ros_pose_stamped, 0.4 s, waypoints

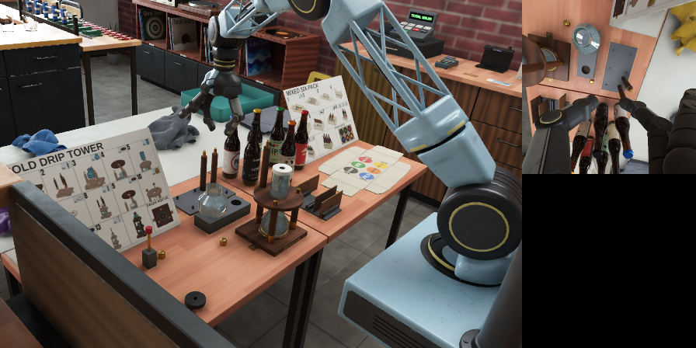R 833 -77 260, 0 0 -100, 98 21 0, 36, tips 0 -31 176, 30 123 159, 0 28 178, -30 125 157. Base. Camera -95 791 772, 58 -67 -46, -72 -69 10
pose: {position: {x: 0.8333, y: -0.0771, z: 0.2595}, orientation: {x: -0.630, y: -0.777, z: -0.003, w: 0.001}}
gripper: {position: 0.0355}
thumb: {thumb_x: 0.0000, thumb_y: -0.0305, thumb_z: 0.1757}
index: {index_x: 0.0303, index_y: 0.1229, index_z: 0.1587}
middle: {middle_x: 0.0000, middle_y: 0.0283, middle_z: 0.1783}
ring: {ring_x: -0.0303, ring_y: 0.1246, ring_z: 0.1571}
base: {forward: 0.0000, left: 0.0000, turn_left: 0.000}

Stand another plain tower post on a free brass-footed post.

pose: {position: {x: 0.9019, y: -0.0774, z: 0.1786}, orientation: {x: -0.545, y: -0.838, z: -0.002, w: -0.001}}
gripper: {position: 0.0356}
thumb: {thumb_x: 0.0000, thumb_y: -0.0302, thumb_z: 0.1757}
index: {index_x: 0.0303, index_y: 0.1253, index_z: 0.1563}
middle: {middle_x: 0.0000, middle_y: 0.0279, middle_z: 0.1782}
ring: {ring_x: -0.0303, ring_y: 0.1247, ring_z: 0.1571}
base: {forward: -0.0002, left: 0.0000, turn_left: 0.000}
